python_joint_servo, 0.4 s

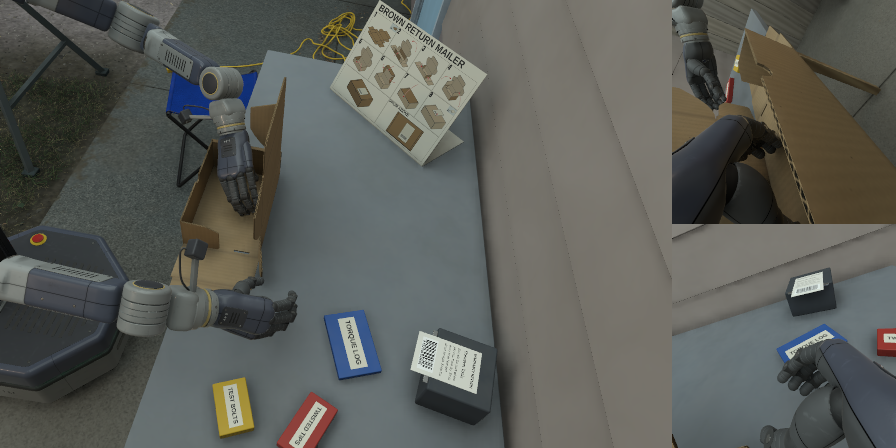R joints 31 55 -40 45 75 -42 16, 743 -224 895, 28 77 -58, 94 -34 0, 48, tips 15 15 125, 21 78 125, 4 78 125, -12 79 122, -28 81 109. L joints 24 58 -68 62 78 -52 -75, 633 39 834, 46 -3 -89, -1 100 -4, 89, tips 9 6 124, 16 -98 125, 4 -98 125, -12 -98 122, -28 -99 105. Torso joints 539. Base. Camera 793 -675 1663, 4 63 -77, 98 12 15
right.servo_j([0.538, 0.956, -0.691, 0.788, 1.307, -0.737, 0.284])
right.gripper.move(0.048)
right.move_thumb(0.015, 0.015, 0.125)
right.move_index(0.021, 0.078, 0.125)
right.move_middle(0.004, 0.078, 0.125)
right.move_ring(-0.012, 0.079, 0.122)
right.move_little(-0.028, 0.081, 0.109)
left.servo_j([0.412, 1.020, -1.178, 1.084, 1.353, -0.915, -1.314])
left.gripper.move(0.089)
left.move_thumb(0.009, 0.006, 0.124)
left.move_index(0.016, -0.098, 0.125)
left.move_middle(0.004, -0.098, 0.125)
left.move_ring(-0.012, -0.098, 0.122)
left.move_little(-0.028, -0.099, 0.105)
torso.move(0.539)
base.move(0.000, 0.000, 0.000)

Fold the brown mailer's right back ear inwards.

right.servo_j([0.331, 1.048, -0.572, 0.447, 1.472, -0.636, 0.040])
right.move_thumb(0.015, 0.015, 0.124)
right.move_index(0.021, 0.079, 0.125)
left.servo_j([0.398, 1.013, -1.183, 1.052, 1.360, -0.919, -1.335])
left.gripper.move(0.087)
left.move_thumb(0.015, 0.004, 0.125)
left.move_index(0.021, -0.097, 0.126)
torso.move(0.538)
